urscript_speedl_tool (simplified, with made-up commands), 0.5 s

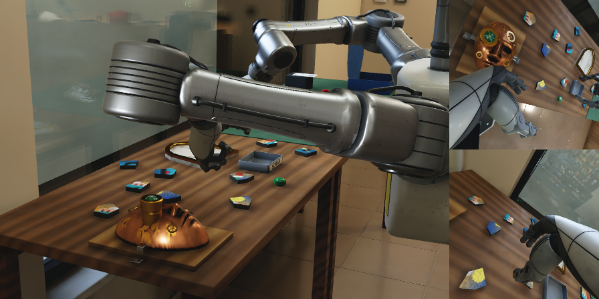R 29 400 1559, 0 100 0, -90 0 44, 58, tips 13 14 134, 26 88 135, 6 87 136, -11 43 72. L 17 363 1289, 64 28 72, 50 -86 -11, 77, tips 11 -5 134, 25 -98 135, 7 -98 135, -11 -44 71. Base. Camera 1389, 0 28 96, 100 -2 0

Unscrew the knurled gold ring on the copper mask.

right: speedl(in_tool([-0.001, 0.000, 0.000, 0.00, 0.00, 0.00]), a=5)
right: rq_move(113)
right: set_thumb([0.000, 0.000, 0.000])
right: set_index([0.000, 0.000, 0.000])
right: set_middle([0.000, 0.000, 0.000])
right: set_ring([0.000, 0.000, 0.000])
left: speedl(in_tool([0.002, -0.118, -0.085, 0.84, -0.89, 0.60]), a=5)
left: rq_move(66)
left: set_thumb([0.000, 0.000, 0.000])
left: set_index([0.000, 0.000, 0.000])
left: set_middle([0.000, 0.000, 0.000])
left: set_ring([0.000, 0.000, 0.000])
set_base([0.000, 0.000, 0.000])
